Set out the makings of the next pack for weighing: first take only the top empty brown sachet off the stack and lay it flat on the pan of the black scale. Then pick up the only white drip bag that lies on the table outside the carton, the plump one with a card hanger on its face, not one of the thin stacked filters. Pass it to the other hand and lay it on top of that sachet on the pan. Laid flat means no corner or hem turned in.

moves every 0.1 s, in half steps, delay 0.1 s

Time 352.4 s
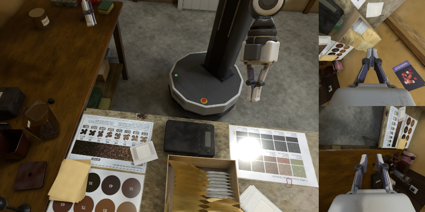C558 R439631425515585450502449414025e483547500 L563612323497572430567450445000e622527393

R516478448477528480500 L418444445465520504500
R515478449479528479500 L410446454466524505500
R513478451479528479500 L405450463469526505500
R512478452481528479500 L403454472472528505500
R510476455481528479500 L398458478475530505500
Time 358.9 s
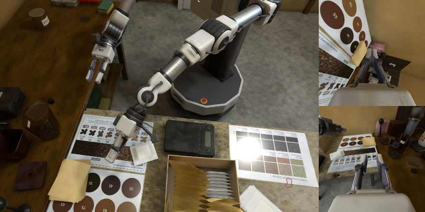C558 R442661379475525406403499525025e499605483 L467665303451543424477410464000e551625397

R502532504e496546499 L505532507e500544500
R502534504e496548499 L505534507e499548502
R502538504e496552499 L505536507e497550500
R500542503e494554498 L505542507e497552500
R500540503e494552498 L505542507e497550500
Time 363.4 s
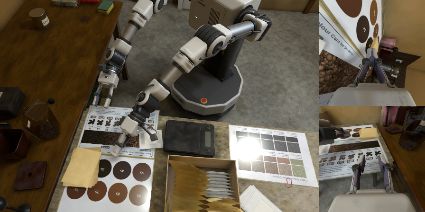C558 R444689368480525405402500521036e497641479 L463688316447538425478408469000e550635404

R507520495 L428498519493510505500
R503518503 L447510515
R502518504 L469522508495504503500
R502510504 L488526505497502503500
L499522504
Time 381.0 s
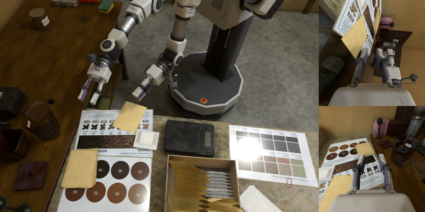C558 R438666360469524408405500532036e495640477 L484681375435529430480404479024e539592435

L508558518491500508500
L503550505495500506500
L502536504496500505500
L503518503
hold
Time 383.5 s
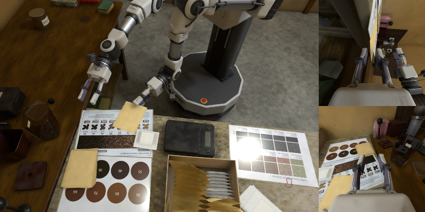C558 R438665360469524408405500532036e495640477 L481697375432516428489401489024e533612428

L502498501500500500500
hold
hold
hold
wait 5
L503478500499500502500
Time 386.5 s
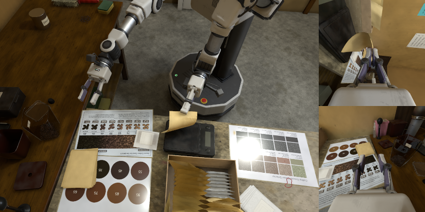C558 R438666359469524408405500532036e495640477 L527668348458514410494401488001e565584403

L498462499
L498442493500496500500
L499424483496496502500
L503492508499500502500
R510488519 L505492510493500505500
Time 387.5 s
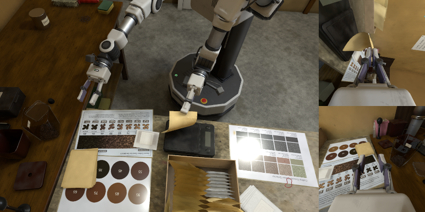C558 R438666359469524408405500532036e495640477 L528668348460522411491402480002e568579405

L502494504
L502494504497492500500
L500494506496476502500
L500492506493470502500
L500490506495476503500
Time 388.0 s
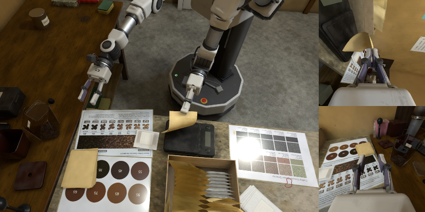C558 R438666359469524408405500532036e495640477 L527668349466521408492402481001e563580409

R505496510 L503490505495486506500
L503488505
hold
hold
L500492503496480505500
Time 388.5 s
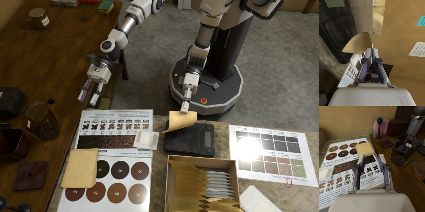C558 R438666359469524408405500532036e495640477 L527668349474519405493402482002e558581414

L499494502496468505500
L494494500496464505500
R505498510 L496494499498468506500
L497494497498478506500
hold
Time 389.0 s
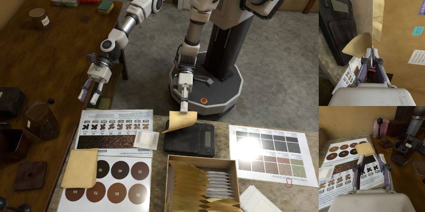C558 R439666359469524408405500532036e495640477 L527668349494518402495402482002e550584422

hold
hold
L505494488496494507500
L510492479493496508510
L514488472492496506500
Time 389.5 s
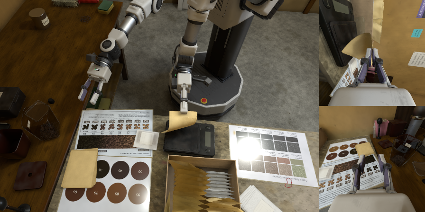C558 R438666360469524408405500532036e495640477 L527668349496517402496402483002e549585422

L515484468492496506495
R507498504 L511480481493498505500
L509466489492500503500
L508444488487502502500
R511488512 L509424484482504503500
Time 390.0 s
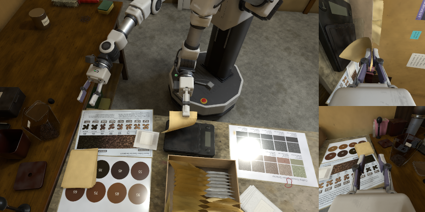C558 R437667359469524408405500532036e495641478 L528668345495517402498401484004e552585418

R513488516 L508492507498500499500
L508492507497500500500
hold
L506490505
Re497500500 Le499504502
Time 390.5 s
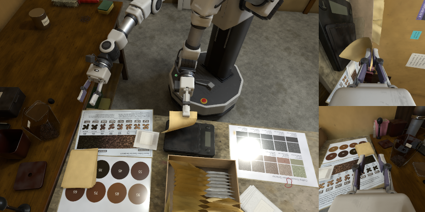C558 R438666359469524408405500532036e495640477 L528668345494517402499401483003e552585417

R507494514 Le502504501
R508498512 L506492505
L505494504
R509498513500498500500 L505494507501500498513
R514516517503496500500 L505494507504502495500
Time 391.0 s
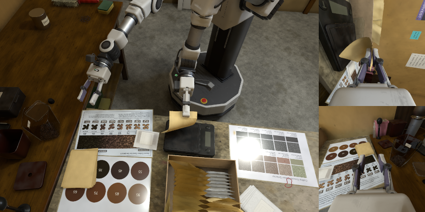C558 R438666359469524408405500532036e495639477 L528668345494516402499401484003e552585417

R517524523503494500500 L502496507505502497500
R517528523503492500500
R516532522504492498500 L499500502
R517530520504492498500
R519530521504492498500
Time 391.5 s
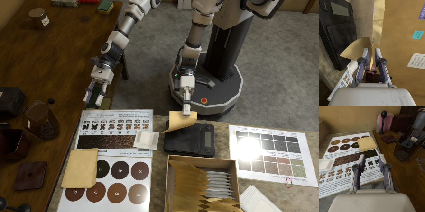C558 R441674363475527407404500526036e494634478 L529668346494519402498402481016e553584418

R519528521504492498500 L500496503
R518528519504492498500 L499496504500500500484
R517526517504492498500
R513520516503494500500
R508508512 L502492501
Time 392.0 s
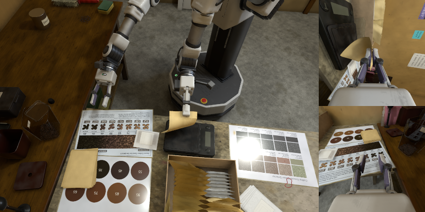C558 R445681366481530407402500520036e493632478 L529668346494519402498402481003e552584418

L502490501
L502488501
L500486503
hold
hold
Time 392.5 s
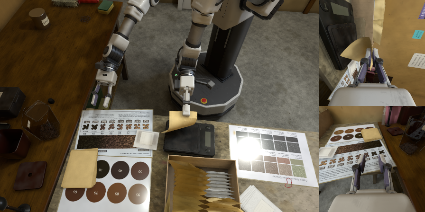C558 R445682366482531407402500519036e493631478 L529668346494519402497402481003e553583418

R503496508
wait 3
R505494510
R506494511
hold
hold
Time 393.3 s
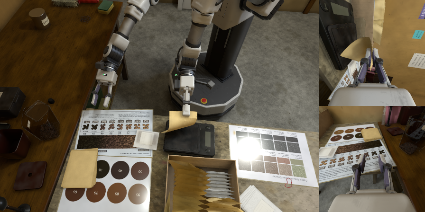C558 R445682367482531407402500519036e493630478 L529668346494519402497402481003e553583418

hold
L502492501499500502517
L502496501499500502540
R503496508 L502494507500500500540
L502496510501500498531
hold
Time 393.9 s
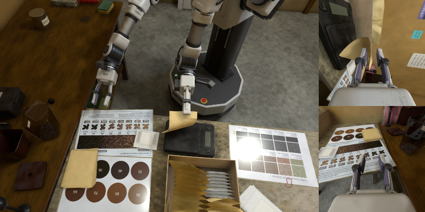C558 R445682367482531407402500519036e493630478 L529668346494519402498402481038e553583418

hold
hold
hold
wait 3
L503498521
L507500541500500500514
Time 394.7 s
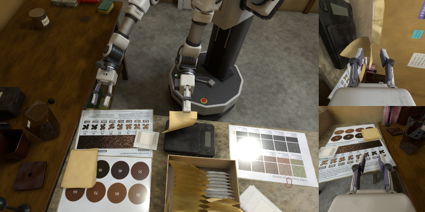C558 R445682367482531407402500519036e493630478 L529667347494519402497402481046e552583419

L508508552
L508520546503500500500
L505544525507502501500
L502562507511502499500
L501566496511502499500
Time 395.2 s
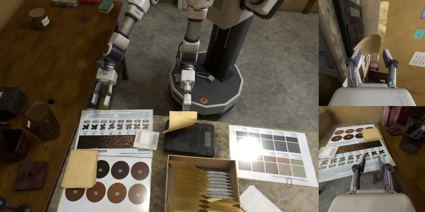C558 R445682367482531407402500519036e493630478 L530674356493522403497403478060e547585426

L501554493508502499500
L501534490
L499514486
L499502486
L499500489
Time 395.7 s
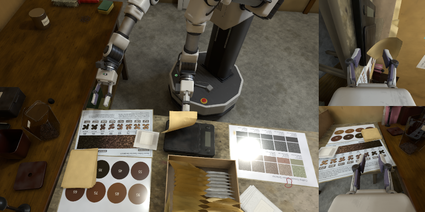C558 R445682367482531407402500519036e493630478 L530685353492527404497404473060e546593419

L498498490
L499498492
L500498494
L500498497500500500500
hold
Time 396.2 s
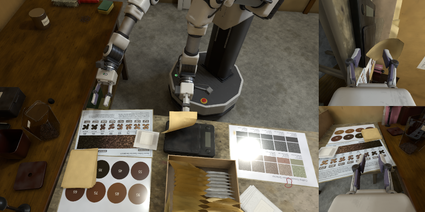C558 R445682367482531407402500519036e493630478 L529685350492527404497404473060e547593416

hold
L501498496
L502498489
L502498483
L502498483
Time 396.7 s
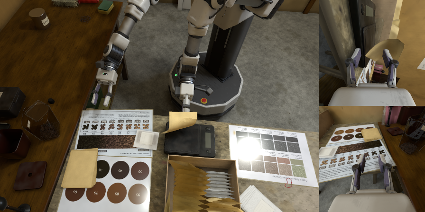C558 R445682367482531407402500519036e493630478 L530685349492528404497404473060e548593415

hold
hold
hold
L501498496494500500500
L502500491492500501500
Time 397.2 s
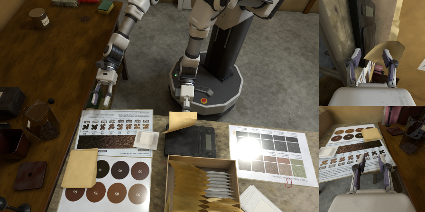C558 R445682367482531407402500519036e493630478 L530685347492527404497404473060e549594413

hold
L501500496
hold
hold
hold
L501496520
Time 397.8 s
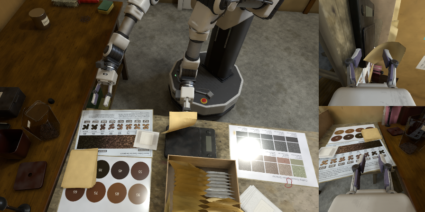C558 R445682367482531407402500519036e493630478 L530685346492524403497403476059e549595411

L501492538500500500468
L501480548
L497464543497498500500
L491442529494498500500
L485422514492498501500
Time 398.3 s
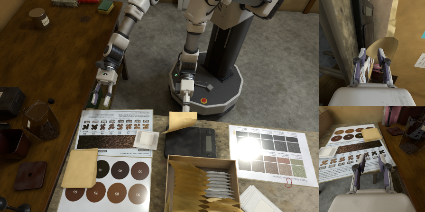C558 R445682367482531407402500519036e493630478 L530682354492524403497403476027e545592420

L486426498
L489446485494498500500
L493474475
L495494469
L499504467
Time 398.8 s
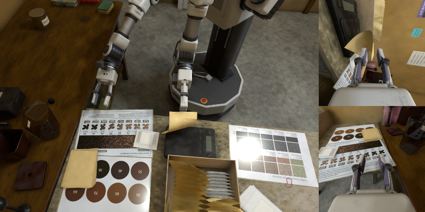C558 R445682367482531407402500519036e493630478 L526667352494519402498402481028e548583426

L501504472
L500500484
hold
hold
L500498503500500500472
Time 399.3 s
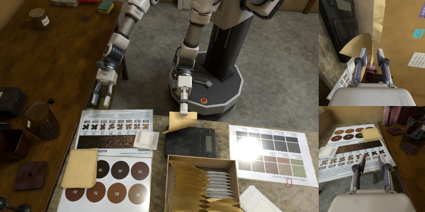C558 R445682367482531407402500519036e493630478 L526668346494519402498402481028e551584419

L500498503
hold
hold
hold
hold
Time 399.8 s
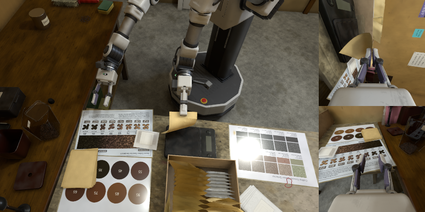C558 R445682367482531407402500519036e493630478 L526668346494518402497402482003e551585419

hold
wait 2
L500492503
L500488503
hold
hold
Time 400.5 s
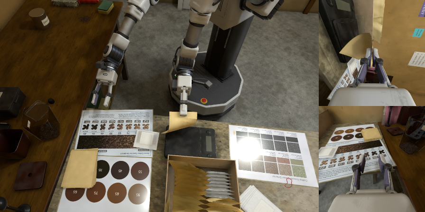C558 R445682367482531407402500519036e493630478 L526668346494519402496402482003e551584419

hold
L500492503
L500496503
L500498503
hold
hold
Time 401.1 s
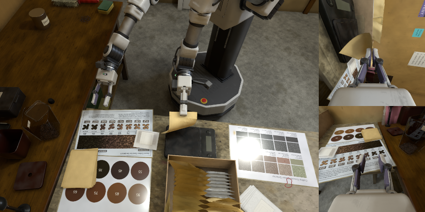C558 R445682367482531407402500519036e493630478 L526668346494518402497402482002e551585419

hold
hold
hold
hold
hold
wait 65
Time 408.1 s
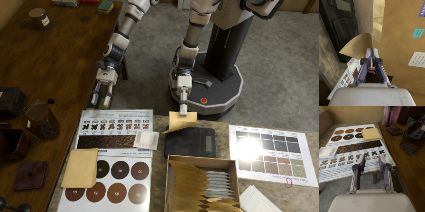C558 R445682367482531407402500519036e493630478 L526668346494518402497402482002e551585419

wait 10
L502496507
L502496510
L501496511
hold
hold
hold
hold
hold
hold
hold
hold
hold
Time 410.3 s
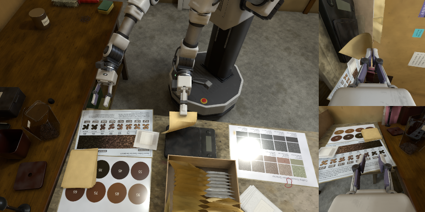C558 R445682367482531407402500519036e493630478 L526668346494518402497402482002e551585420

hold
hold
hold
hold
hold
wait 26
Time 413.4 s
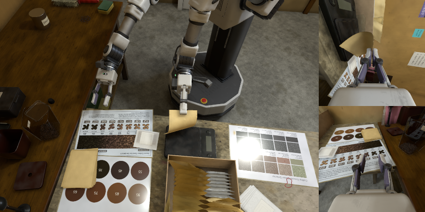C558 R445682367482531407402500519036e493630478 L526668348494519402498402481001e550584420

hold
L502498501
hold
hold
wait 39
L500492503
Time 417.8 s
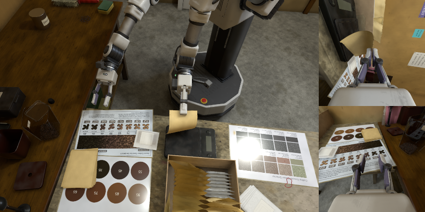C558 R445682367482531407402500519036e493630478 L526668347494519402498402481001e551584420

L500488503
hold
hold
hold
L502490504
L502480504
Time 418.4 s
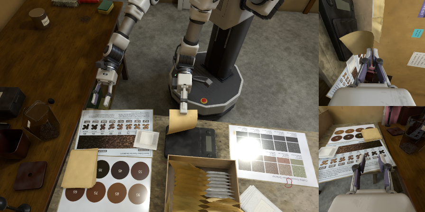C558 R445682367482531407402500519036e493630478 L526667347494519402498402481001e551583421

L502472507
L502470507496500502500
L504470501492500501500
L505464497483500501500
L504468495483500501500
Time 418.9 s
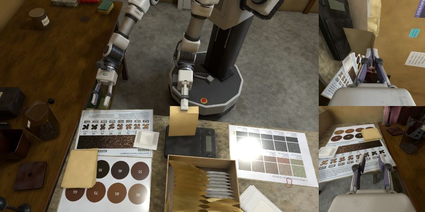C558 R445682367482531407402500519036e493630478 L527661347494517402498401483001e553580423

L504474495486500501500
L503484497492500501500
hold
L500496503
hold
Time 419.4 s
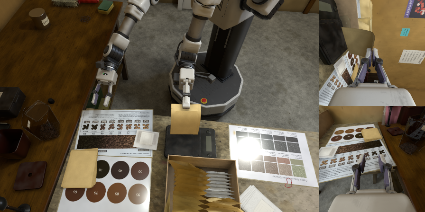C558 R445682367482531407402500519036e493630478 L527656346493507400499400493001e554580421

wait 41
L502500501
L502506491497502500500
L503514479
L503524463498504499500
L505534449498506499500
L504546435500506500500
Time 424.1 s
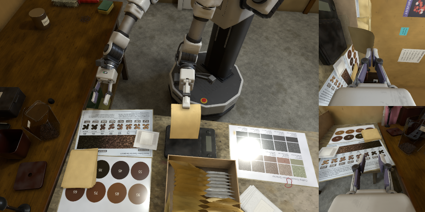C558 R445681369482530406402500519036e493630478 L527657346491504400499400496002e554582418

R502510489 L502512486503500500500
L500512484504498498500
R501504490
L503512481500500500500
L503512481
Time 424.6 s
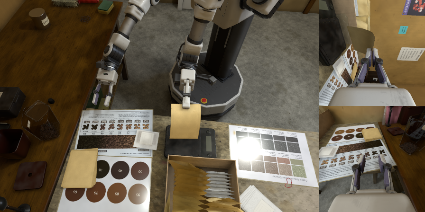C558 R445682367482530406402500519036e493632478 L527657346490504401499400497002e554582418

R501500498
R504500495 L502512483
L502510486
hold
L502508489
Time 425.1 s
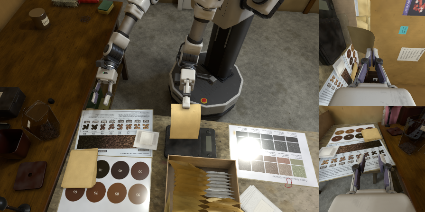C558 R445681368482530406402500519036e493630478 L527657346490504401499400496002e554581418

L504506490
L502506491
L502504494
hold
L503502497
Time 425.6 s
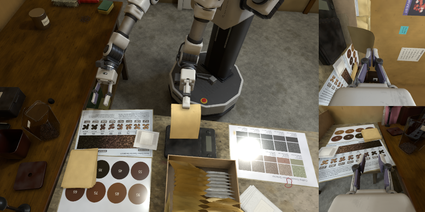C558 R445682368482531407402500519036e493630478 L527657346490504401499400496002e554581419

hold
L501504498499500502500
R502498504 L500504503
hold
hold
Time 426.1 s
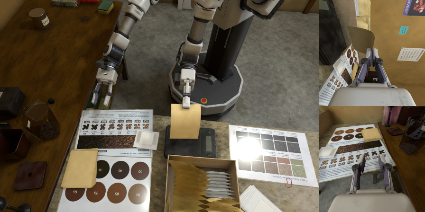C558 R445682367482531407402500519036e493630478 L527657346490504401499400496002e554581419

hold
hold
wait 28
L500504503502500501500
hold
hold
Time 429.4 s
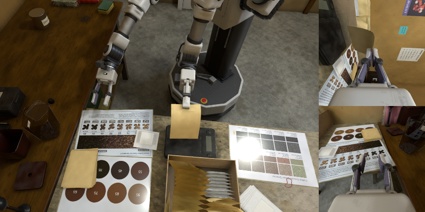C558 R445682368482531407402500519036e493630478 L527657346490503401499400497001e554581419

hold
hold
hold
hold
hold
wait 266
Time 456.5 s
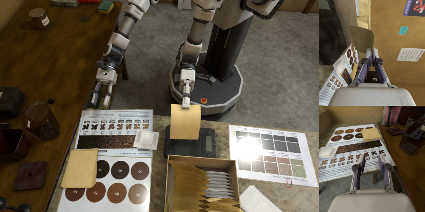C558 R445682367482531407402500519036e493630478 L527657346490504401500400496001e553581419

hold
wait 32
L500502497
L500504494500500500510
L500504497
hold
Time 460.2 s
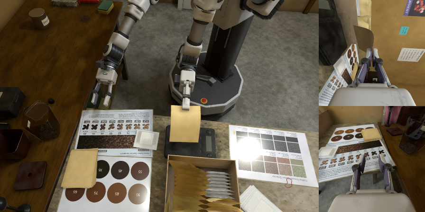C558 R445682367482531407402500519036e493630478 L527658345490504401500400496004e554582418

hold
L500496503500500500488
hold
hold
hold
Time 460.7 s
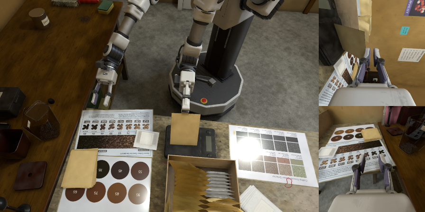C558 R445682367482531407402500519036e493630478 L527658345490504401500400496000e554582418

hold
hold
hold
hold
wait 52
L508512515502500501522
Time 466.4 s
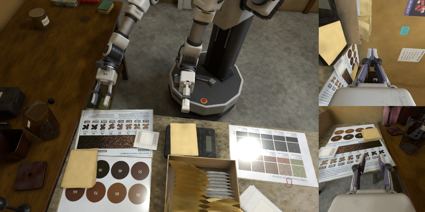C558 R445682367482531407402500519036e493630478 L527658345490504401500400496000e554582418

L515530529506496500500
L522550545510494498500
L527564555511492499500
L528572550511492499500
L521576537511494499500
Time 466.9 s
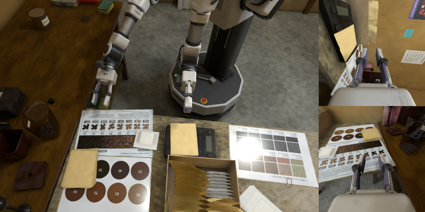C558 R445682367482531407402500519036e493630478 L531668353493510401500401490022e548586423

L514576517508496499500
L507570501506498500500
L502554486
L500536479
L500516476
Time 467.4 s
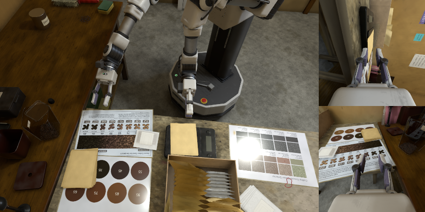C558 R445682367482531407402500519036e493630478 L534686356496516401500401484022e542600420

L501504477
L501498477
L500496479
hold
L501498498
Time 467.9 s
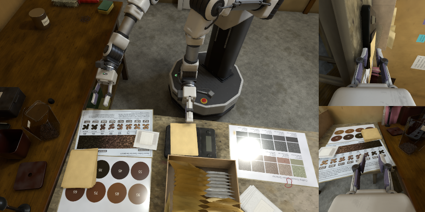C558 R445682367482531407402500519036e493630478 L534689349496516401500401484022e545602412

hold
L500498503500500500478
hold
hold
hold
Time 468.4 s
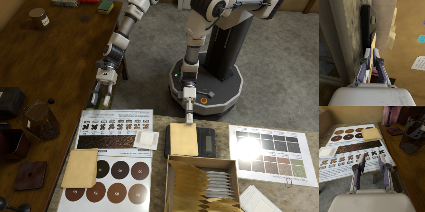C558 R445682367482531407402500519036e493630478 L534689349496517401500401483002e545602412

hold
hold
L500488500503500500500
L501474498508502499500
L501462496511504499500
L501456493513504500500
